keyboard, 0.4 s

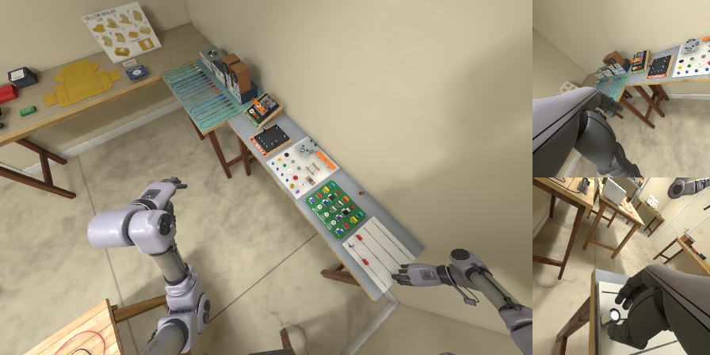R 583 861 -58, 0 100 0, -100 0 -7, 31, tips 15 24 124, 23 70 125, 5 70 125, -11 40 66, -27 38 60. L -290 556 178, -7 100 6, -5 6 -100, 96, tips 15 12 123, 26 -105 124, 5 -106 125, -16 -106 122, -40 -102 103. Base. Head -6 64. Camera 930, 0 90 43, 100 0 0

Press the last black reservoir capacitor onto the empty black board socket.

R> a3 f20 z4
